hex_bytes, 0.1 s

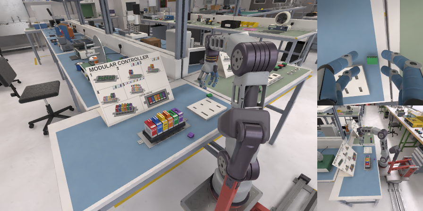R 283 451 894, -1 100 -3, 90 2 44, 45, tips 18 -31 146, 18 30 147, -18 31 146, -18 -30 146. Base. Camera 520, -2 55 83, 100 4 0

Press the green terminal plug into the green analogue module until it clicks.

800802813800800800A47800800800800800800800800800800800800800800800
